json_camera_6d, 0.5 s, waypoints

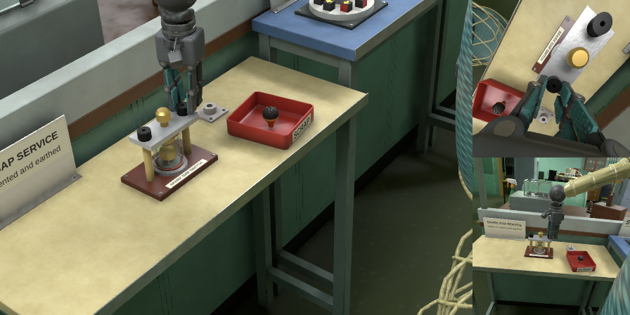R -99 -115 1539, 4 82 57, -94 -17 31, 25. Base. Camera 918, -6 -82 -58
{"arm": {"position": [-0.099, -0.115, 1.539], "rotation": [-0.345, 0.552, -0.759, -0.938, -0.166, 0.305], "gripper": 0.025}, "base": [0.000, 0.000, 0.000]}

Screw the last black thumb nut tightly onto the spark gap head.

{"arm": {"position": [-0.091, -0.109, 1.530], "rotation": [-0.981, 0.145, -0.127, -0.187, -0.557, 0.809], "gripper": 0.000}, "base": [0.000, 0.000, 0.000]}
